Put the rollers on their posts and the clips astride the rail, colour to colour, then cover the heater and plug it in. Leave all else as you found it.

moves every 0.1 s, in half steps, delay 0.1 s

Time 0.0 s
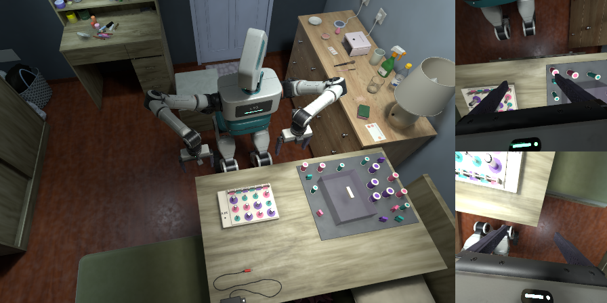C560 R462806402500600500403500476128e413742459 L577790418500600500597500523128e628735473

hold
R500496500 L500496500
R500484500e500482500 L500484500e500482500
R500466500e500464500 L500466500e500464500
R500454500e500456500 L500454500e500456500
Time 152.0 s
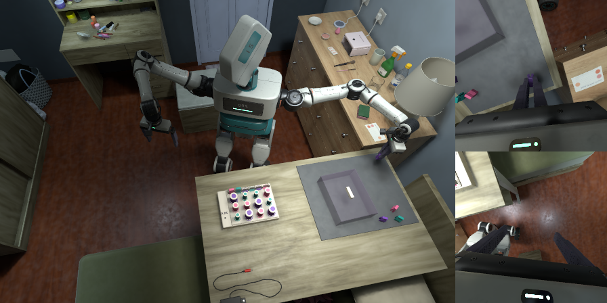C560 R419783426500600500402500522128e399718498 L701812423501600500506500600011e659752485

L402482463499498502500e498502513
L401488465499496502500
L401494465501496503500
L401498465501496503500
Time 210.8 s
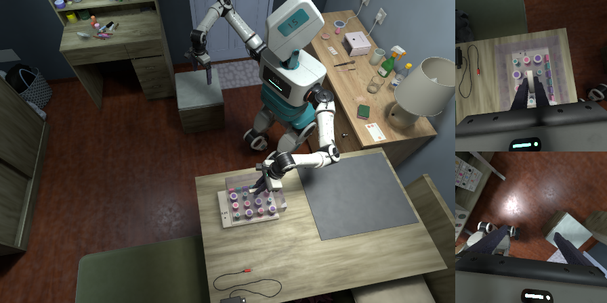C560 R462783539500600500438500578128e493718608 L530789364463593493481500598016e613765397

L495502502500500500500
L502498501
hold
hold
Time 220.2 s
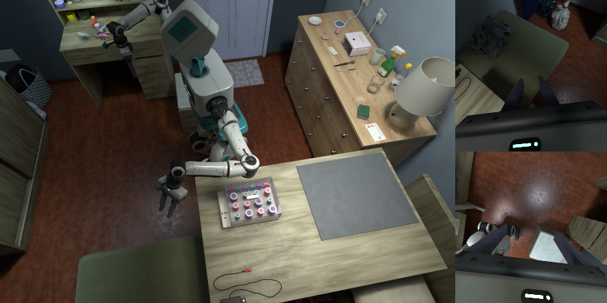C560 R353783551500600500458500591128e404718613 L428798338469584456418500557040e522758380

B563502541
B559502539
B555502537
B551502534
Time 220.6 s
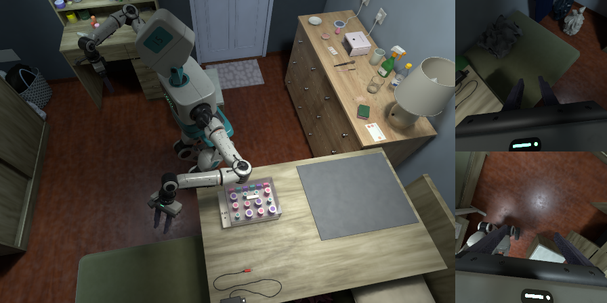C560 R324783522500600500447500585128e367718589 L426798320475584452412500547040e514758374

B547501530
B542501527
R501500503 B536501524
B530501520
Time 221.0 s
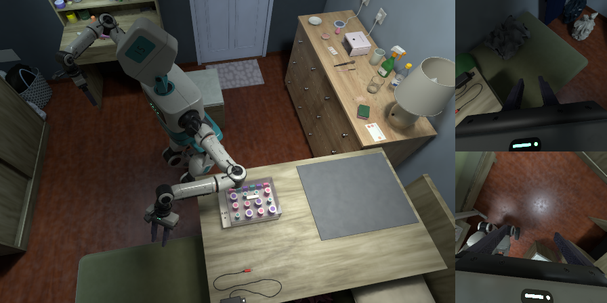C560 R306783498500600500440500580128e341718568 L425798307479584450408500538040e508758368

B525500516
L497498501 B519500512
B512500508
B506500504
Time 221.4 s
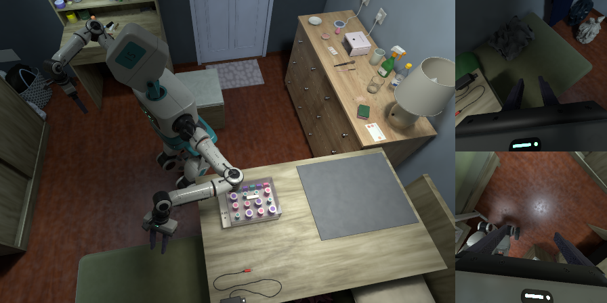C560 R297783486500600500436500577128e328718556 L425798300482584450406500534040e505758364

hold
hold
hold
hold
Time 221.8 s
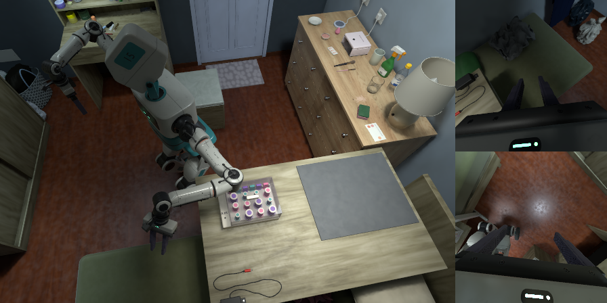C560 R297783485500600500436500577128e326718555 L426798299482584449406500534040e504758364

L503500499500500500496
L517504497500494500500
L535508492497488501500
L555510487495478502500
L570512485495470502500
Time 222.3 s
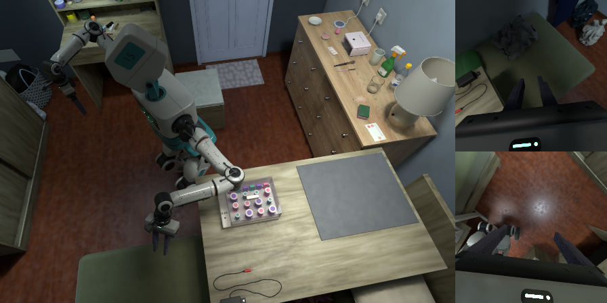C560 R297783485500600500436500577128e326718555 L430799299484584448404500529036e507756366

L574514485496466500500
L572514484494464499500
L570514485494464499500
L569512487494464499500
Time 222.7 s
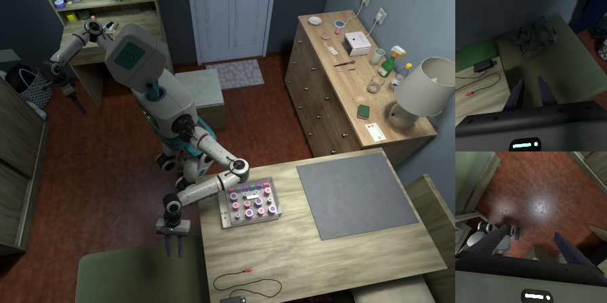C560 R297783485500600500436500577128e326718555 L445802295498581442400500504036e512751372

L568512489494464499500
L565512489492464498500
L563512489493464496500
L563512489495464497500
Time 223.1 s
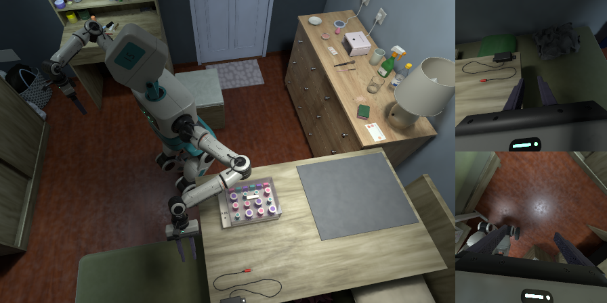C560 R297783485500600500436500577128e326718555 L460804292514578439403500477036e514748374

L563512490495464497500
L562510492493464496500
L562512492494466495500
L562514492495466496500
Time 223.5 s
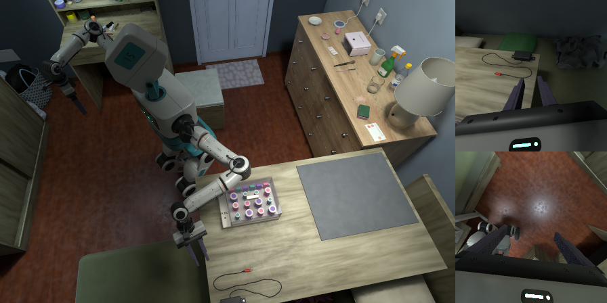C560 R297783485500600500436500577128e326718555 L474807290533575442413500451036e513749373

L562514492495464496500
L561514494495464496500
L561514494495464496500
L563514495496464494500
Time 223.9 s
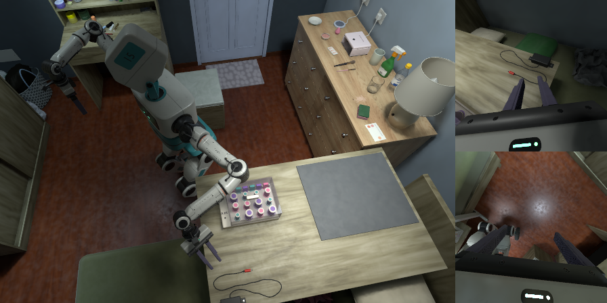C560 R297783485500600500436500577128e326718555 L488810288550572451430500429036e511751370

L563518495496466494500
L563520495496466494500
L563522495496464494500
L563524493496464494500
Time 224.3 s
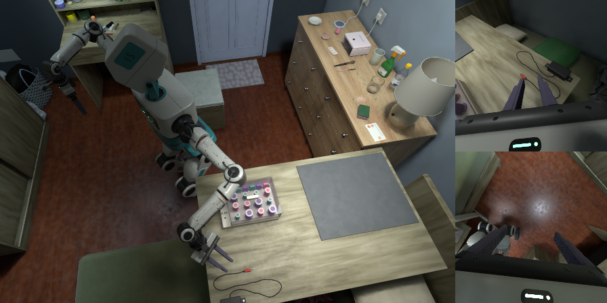C560 R297783485500600500436500576128e326718555 L503814287564568465452500412036e507755367

L565530494497466492500
L563536495497466492500
L555544498498468495500
L543546499498472495500
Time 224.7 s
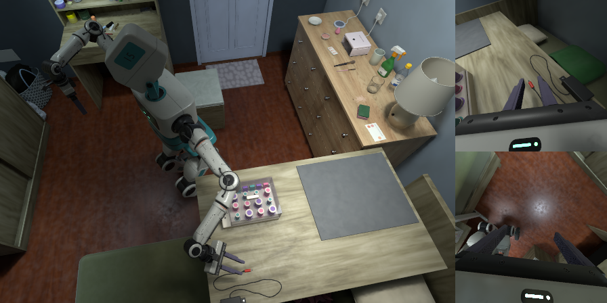C560 R297783485500600500436500576128e326718555 L515820285574564481474500403036e501764362

L525542499498482495500
L510534498499490497500
L503518499
L500506500
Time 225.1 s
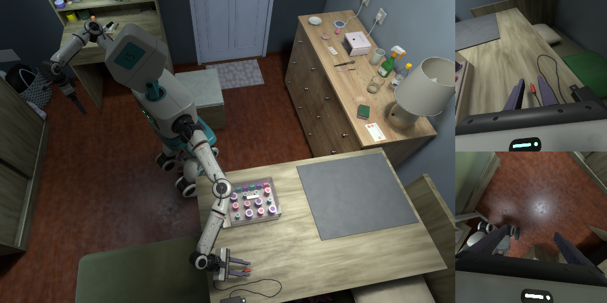C560 R297783485500600500436500577128e326718555 L524830285579562495494500400036e494772358

hold
hold
hold
L498516499500500500489
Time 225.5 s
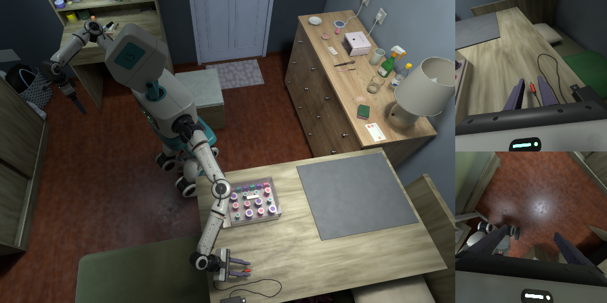C560 R297783485500600500436500577128e326718555 L524831285579562495494500400036e494772358

L496532498
L496540498
L498536499
L500524500
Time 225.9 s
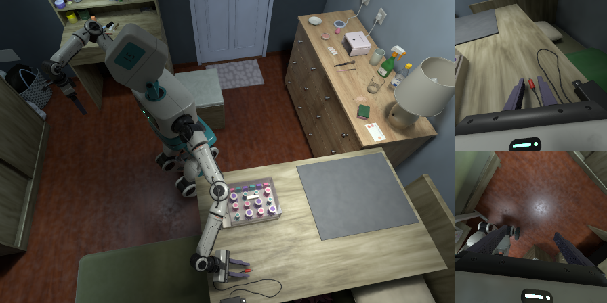C560 R297783485500600500436500576128e326718555 L523838285579561495494500400028e492775357

L500512500
L500506500
hold
L500504500500500500475
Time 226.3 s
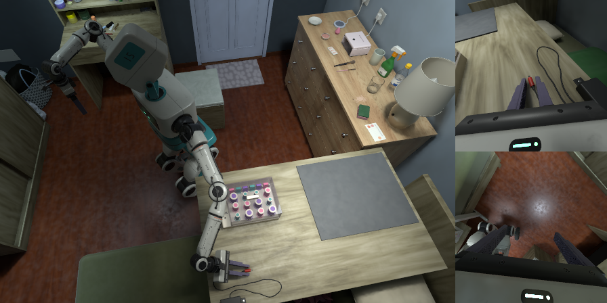C560 R297783485500600500436500577128e326718555 L523840285579561495494500400024e491777357

hold
hold
hold
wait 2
L501486498501502503500
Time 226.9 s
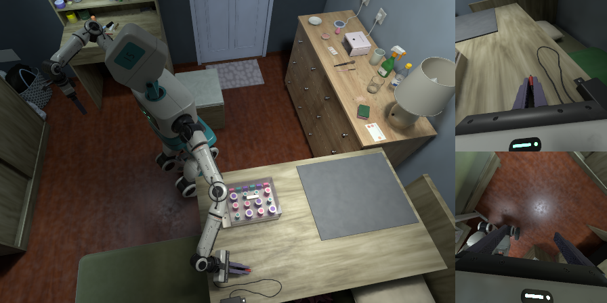C560 R297783485500600500436500577128e326718555 L523840285579561495494500400011e490777357

L501468498504504502500
L500466500513510502500
L499476502521518502500
L497480501526522502500
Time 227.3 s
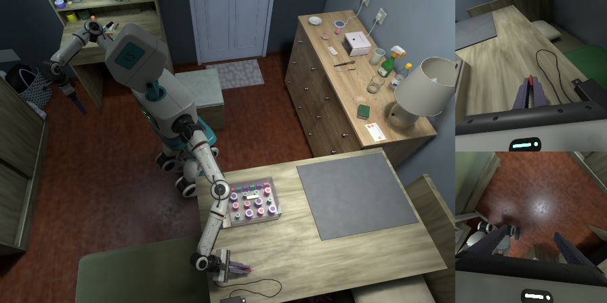C560 R297783485500600500436500577128e326718555 L523835285578563495488507401011e493774358

L499480502529522501500
L499482502529522501500
L499482502527522500500
L498482504526524502500
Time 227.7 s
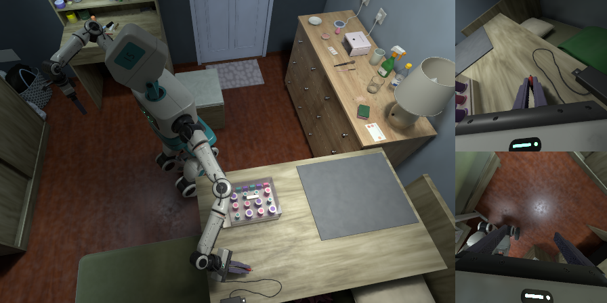C560 R297783485500600500436500577128e326718555 L523830285577564495471527408011e495771358

L498482504526524502500
L498482504527522500500
L496484505526522502500
L497484505526524502500
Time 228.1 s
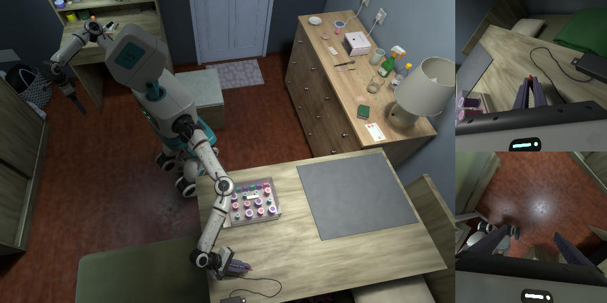C560 R297783485500600500436500577128e326718555 L522826286575565494455545423011e497768359

L499482506526524502500
L497482505526522502500
L496484505527524500500
L496484507527524500500
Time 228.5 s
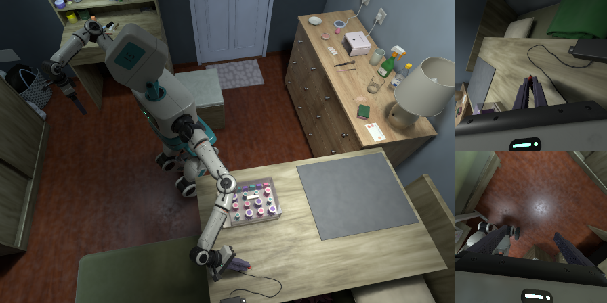C560 R297783485500600500436500577128e326718555 L522822287574567494442558443011e499765360

L496484509526524502500
L496484509526524502500
L496484509524524501500
L496484509524522501500
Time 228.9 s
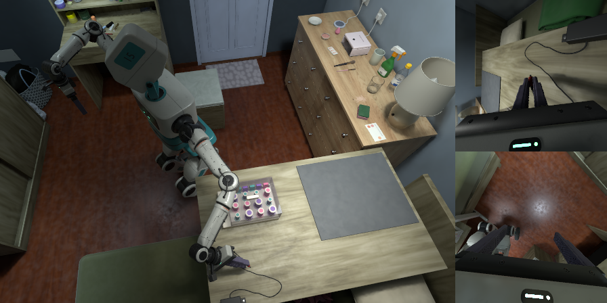C560 R297783485500600500436500577128e326718555 L521819289572569493433567468011e501763362

L496484509524522501500
L495486511524524501500
L494486513526526502500
L496486513526524502500
